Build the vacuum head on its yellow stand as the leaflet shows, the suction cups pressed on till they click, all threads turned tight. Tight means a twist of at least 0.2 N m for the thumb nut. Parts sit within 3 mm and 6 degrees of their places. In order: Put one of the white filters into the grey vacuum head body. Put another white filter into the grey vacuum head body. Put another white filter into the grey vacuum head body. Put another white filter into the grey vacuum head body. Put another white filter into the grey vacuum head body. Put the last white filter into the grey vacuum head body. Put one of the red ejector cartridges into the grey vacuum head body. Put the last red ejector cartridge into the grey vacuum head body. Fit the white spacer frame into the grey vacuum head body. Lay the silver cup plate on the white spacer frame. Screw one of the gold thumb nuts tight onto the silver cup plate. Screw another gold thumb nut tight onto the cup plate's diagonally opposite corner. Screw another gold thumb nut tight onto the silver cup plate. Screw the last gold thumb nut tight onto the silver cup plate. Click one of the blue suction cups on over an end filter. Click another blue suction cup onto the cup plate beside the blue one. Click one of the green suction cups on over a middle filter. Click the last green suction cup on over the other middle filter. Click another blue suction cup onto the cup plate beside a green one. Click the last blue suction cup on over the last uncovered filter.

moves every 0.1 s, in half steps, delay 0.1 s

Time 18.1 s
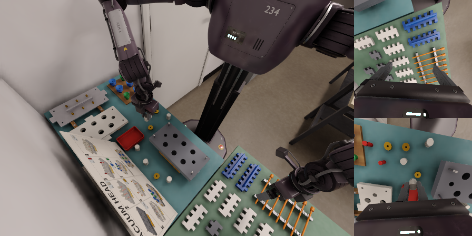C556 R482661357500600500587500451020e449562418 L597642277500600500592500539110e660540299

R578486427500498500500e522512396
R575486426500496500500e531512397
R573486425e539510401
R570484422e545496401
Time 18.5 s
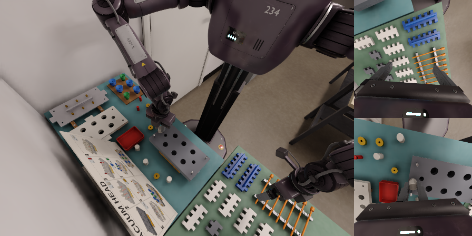C556 R499659340500600501588501452020e454565396 L597642277500600500592500539110e660540299

R568484418497498499500e553484400
R564486419497496499500e557488411
R559486423e561498423
R555488429500498500500e563500433
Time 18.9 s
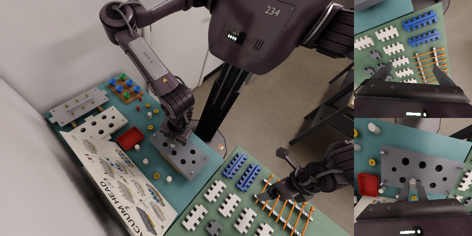C556 R514656322500600500589500454020e465563375 L597642277500600500592500539110e660540299

R547496443e559504445
R538504457498498501500e549504459
R521514475
R507520491
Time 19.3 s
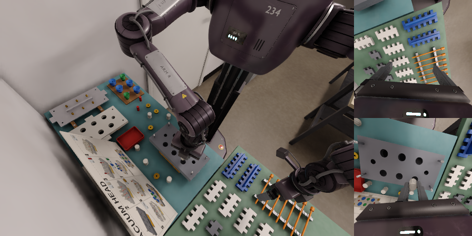C556 R523656309500600500589500455020e477564363 L598642277500600500592500539110e660540299

R502520499
R499514503
R499508503
hold
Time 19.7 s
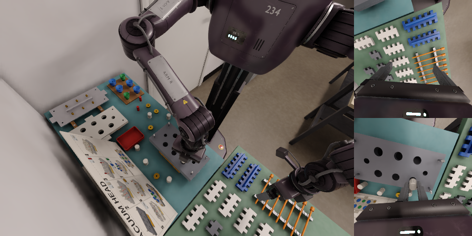C556 R524660308500600500589500455020e480566362 L597642277500600500592500539110e660540299

hold
hold
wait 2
R497498503
R495498504
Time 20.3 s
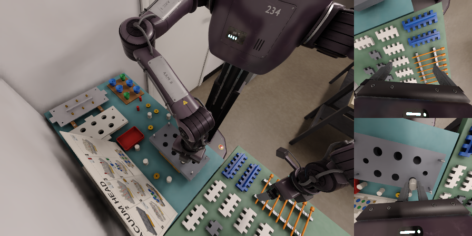C556 R524660308500600500589500455020e480566362 L597642277500600500592500539110e660540299

hold
hold
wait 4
R499500504
R501504504
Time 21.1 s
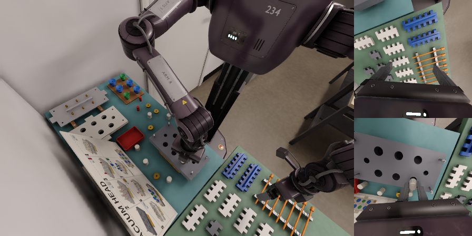C556 R523660308500600500589500455020e479566362 L597642277500600500592500539110e660540299

R501508504
R499510503
R499510503
R499508504
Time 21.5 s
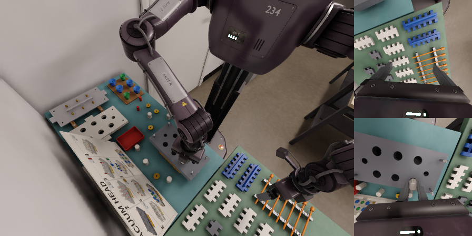C556 R523662308500600500589500455020e480567362 L597642277500600500592500539110e660540299

R499508504
R499510504
R499510504
R499510503
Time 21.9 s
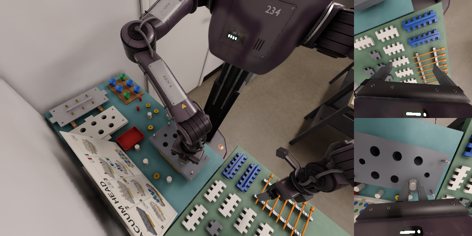C556 R523665309500600500589500455020e480568362 L597642277500600500592500539110e660540299

R501510502
R501508502
R499504503
hold
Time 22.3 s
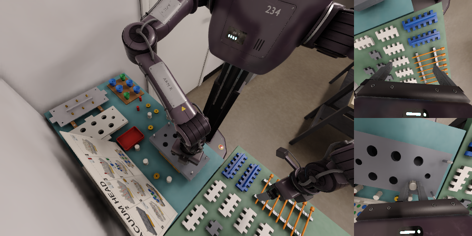C556 R523667308500600500589500455020e481569362 L597642277500600500592500539110e660540299

hold
hold
R501498504500500500512
hold
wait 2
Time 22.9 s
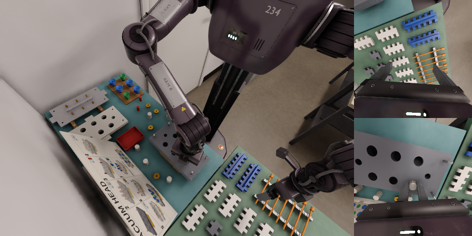C556 R523667309500600500589500455027e481569362 L597642277500600500592500539110e660540299

hold
hold
R499494503
R499484503
R493472498500500500504
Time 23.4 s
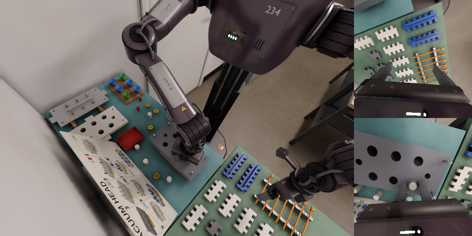C556 R523666309500600500589500455032e481569362 L597642277500600500592500539110e660540299

R484460486
R469470468
R455500452
R451524446e531500480
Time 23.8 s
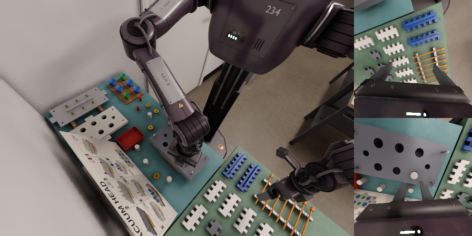C556 R519660303500600500589500455036e480566361 L597642277500600500592500539110e660540299

R455532452e539506478
R466532465e536510483
R481534483
R492530495
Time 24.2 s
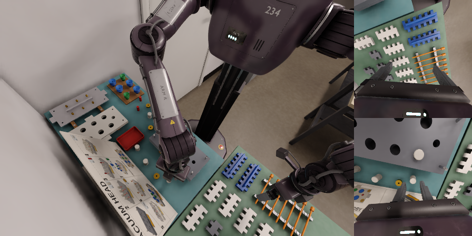C556 R510668293500600501589500455036e487567357 L597642277500600500592500539110e660540299

R496520501
R499510503
hold
hold
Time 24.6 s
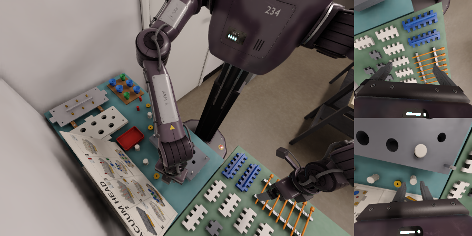C556 R510672293500600500589500455036e490570356 L597642277500600500592500539110e660540300

hold
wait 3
R499508504
R499518504
R499526504
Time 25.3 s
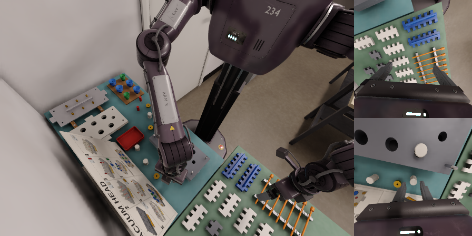C556 R509673293500600500589500455036e491570356 L597642277500600500592500539110e660540299

R499528503
R499522504
R499514504
hold
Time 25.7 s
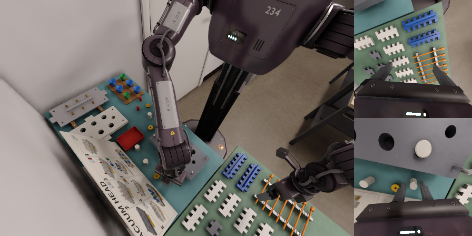C556 R509679293500600500589501455036e494573356 L597642277500600500592500539110e660540299

hold
R501498504500500500464
hold
hold
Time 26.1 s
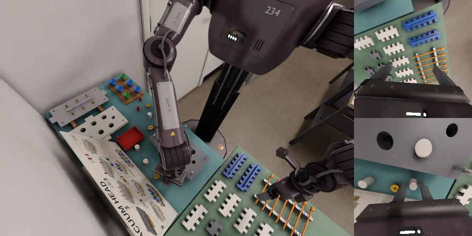C556 R510679292500600500589500455036e495574356 L597642277500600500592500539110e660540299

hold
hold
hold
R499494504
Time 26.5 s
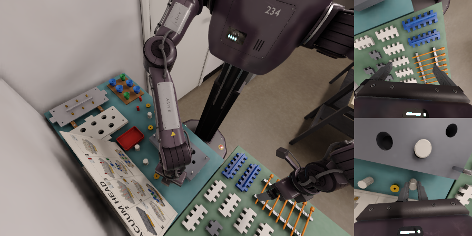C556 R510679292500600500589501455020e495574356 L597642277500600500592500539110e660540299

R499484504
R499468504
R503442508
R508422516
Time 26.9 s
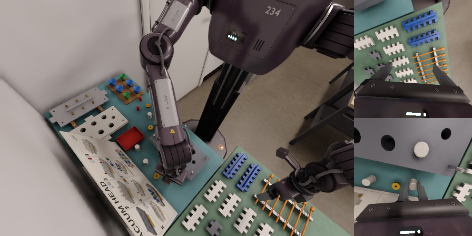C556 R510673293499600500589501455020e490570357 L597642277500600500592500539110e660540299

R524414530499494498500e455454512
R539420548499488498500
R553442564502484499500
R565466574502478499500
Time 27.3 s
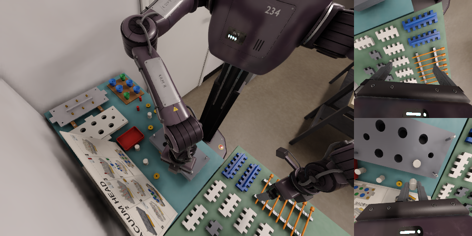C556 R518656302500600500593500462020e480562361 L597642277500600500592500539110e660540299

R568484575502478499500
R562494571500480500500e499492498
R551504560500484500500e505482492
R539510548502488499500e508494493
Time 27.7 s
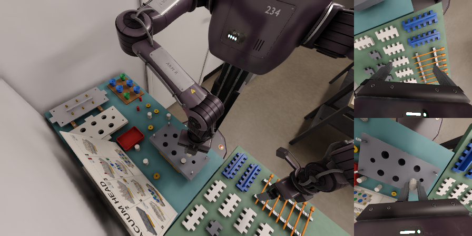C556 R530654315500600499597500475020e478562362 L597642277500600500592500539110e660540299

R524518530502492499500e509504495
R509522514e508512497
R502518506
R499514504
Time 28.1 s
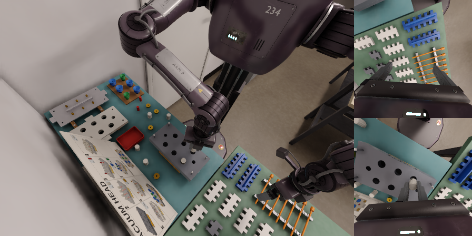C556 R534658320500600501598500480020e480562361 L597642277500600500592500539110e660540299

R499508503
hold
hold
hold
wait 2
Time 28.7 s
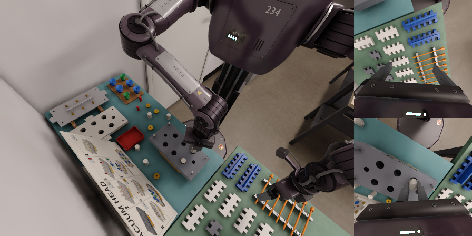C556 R534660320500600500598500480020e480563361 L597642277500600500592500539110e660540299

R499500503
R501504502
R501508504
R499510504
R499510503
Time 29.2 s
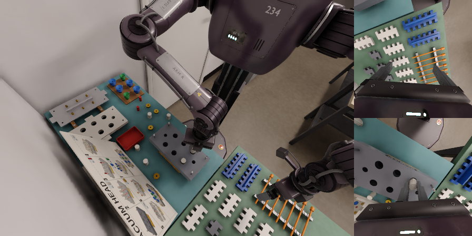C556 R534661320500600500598500480020e480564361 L597642277500600500592500539110e660540299

R499510503
R501508502
R501508502
R499510503
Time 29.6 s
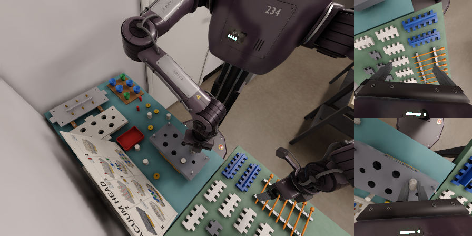C556 R535664320500600500598500480020e481565361 L597642277500600500592500539110e660540299

R499510503
R499510504
R499508504
R499506503
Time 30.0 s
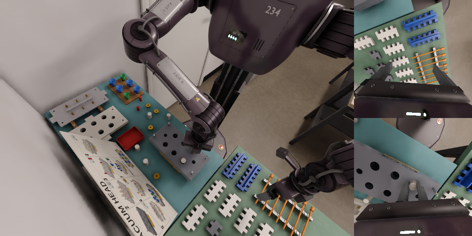C556 R534666320500600500598500480020e481566361 L597642277500600500592500539110e660540299

hold
hold
hold
R499498503500500500512
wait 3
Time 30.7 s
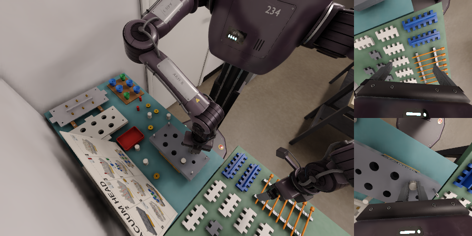C556 R534667320500600501598500480025e481567361 L597642277500600500592500539110e660540299

hold
hold
R499492503
R499480503
R494466513498500501504
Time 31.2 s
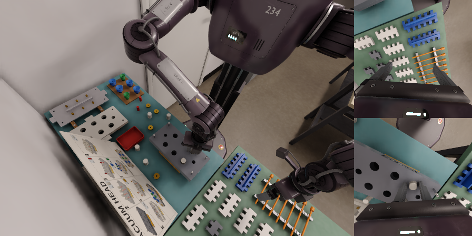C556 R534666320500600501598500480032e481567361 L597642277500600500592500539110e660540299

R486456531
R475464554e455476529
R462488578e447486542
R454508591e442500557
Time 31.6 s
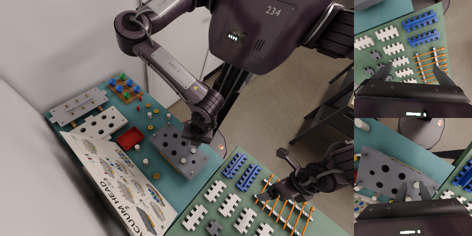C556 R531659326499600499598500480032e475562365 L598642277500600500592500539110e660540299

R451512594e441504566
R453512594e447498566
R454514591502500499500
R454514591
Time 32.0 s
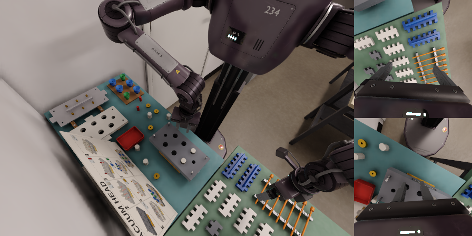C556 R521661346500600500598500480036e462562379 L597642277500600500592500539110e660540299

R455514593
R455514588
R459516581
R467522563e481496566
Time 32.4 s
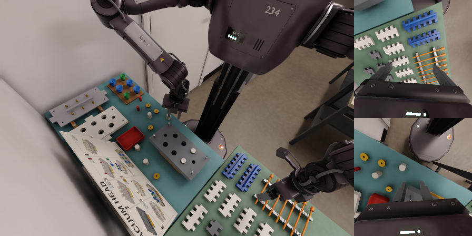C556 R510664367500600500598500480036e451562402 L597642277500600500592500539110e660540299

R479530542e493502539
R489532521
R496524508
R501512502
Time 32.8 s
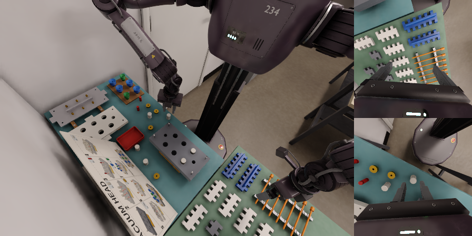C556 R506670375500600500598500480036e450563408 L597642277500600500592500539110e660540299

hold
R501500502
R501500502
hold
hold
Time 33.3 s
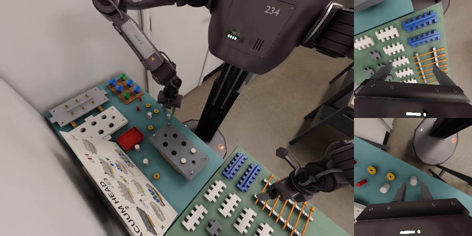C556 R506672375500600500598500480036e450564408 L597642277500600500592500539110e660540299

hold
R503500501
hold
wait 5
R500508500
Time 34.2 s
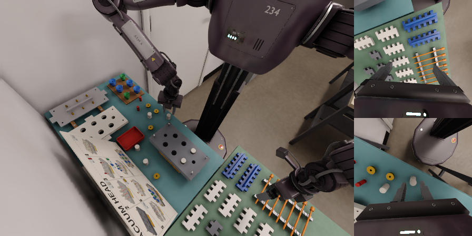C556 R506672375500600500598500480036e451564408 L597642277500600500592500539110e660540299

R499518498
R497526499
R498528501
R501524502
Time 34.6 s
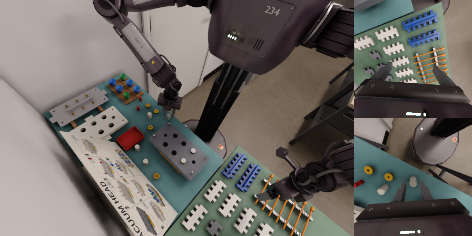C556 R506676374500600500598500480036e451566407 L597642277500600500592500539110e660540299

R501514502
R501506502
hold
hold
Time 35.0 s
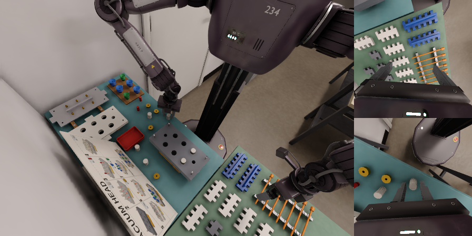C556 R506679374500600500598500480036e452568406 L597642277500600500592500539110e660540299

R499498503500500500464
hold
R501500502
hold
hold
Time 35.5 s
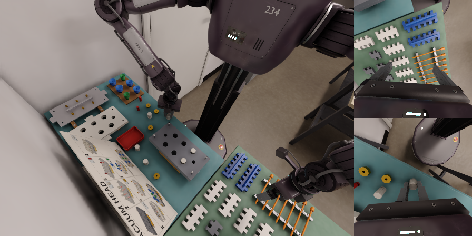C556 R506679374500600500598500480021e452568406 L597642277500600500592500539110e660540299

hold
R501498502
R501488502
R502474499
R516456490e498480482
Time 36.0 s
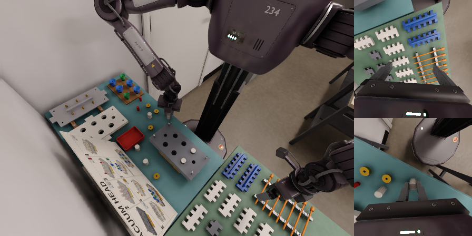C556 R506677374500600500598500480020e452567406 L597642277500600500592500539110e660540299

R532444478e504482458
R551448458e518494427
R564460441e532502406
R556466426500500500500e538500410
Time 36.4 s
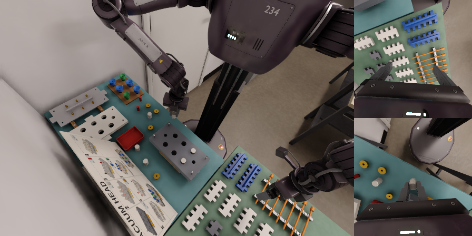C556 R514667367500600500598500480020e453564398 L597642277500600500592500539110e660540299

R537468414e535492426
R514470408e528484443
R496474408e524482455
R483476406e521478463
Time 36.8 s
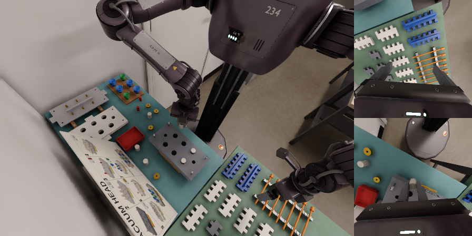C556 R521660345500600501598500480020e462562379 L598642277500600500592500539110e660540299

R477478408
R475480413
R477484423498500501500
R481494437
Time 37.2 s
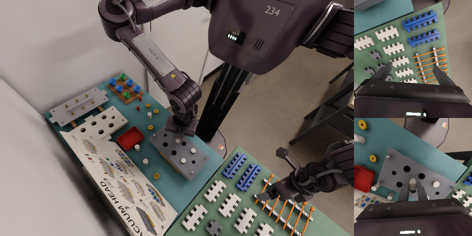C556 R516656327500600501598500480020e465559374 L597642277500600500592500539110e660540299

R486504454
R491512476
R495518491
R497518499
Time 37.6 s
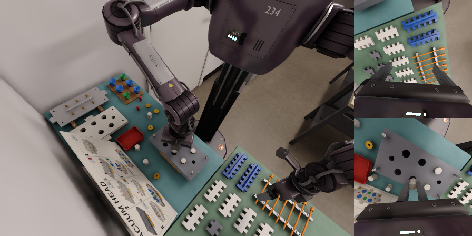C556 R514657318500600500598500480020e469559370 L597642277500600500592500539110e660540299

R499514503
hold
hold
hold
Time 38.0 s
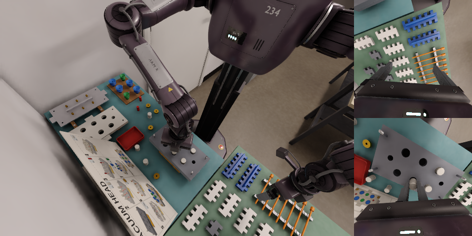C556 R514660318500600500598500480020e470561369 L597642277500600500592500539110e660540299

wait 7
R499500503
R499504503
R499508503
R499510503
R499510503
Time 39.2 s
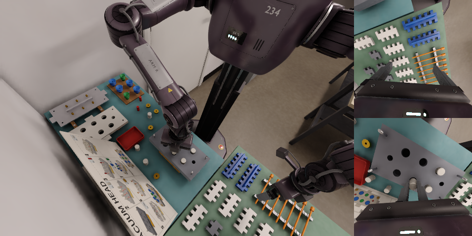C556 R513661318500600500598500480020e470561369 L597642277500600500592500539110e660540299

R499510504
R499510504
R499510503
R501510502e506500494
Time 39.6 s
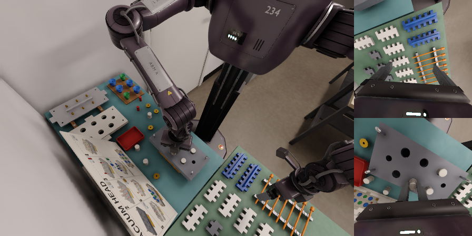C556 R513664318500600500598500480020e470563369 L597642277500600500592500539110e660540299

R501508504
R499508503
R499508503
R499506503
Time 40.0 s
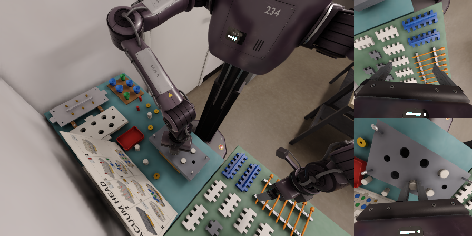C556 R513666318500600500598500480020e471563369 L597642277500600500592500539110e660541300

hold
hold
R499500504500500500512
hold
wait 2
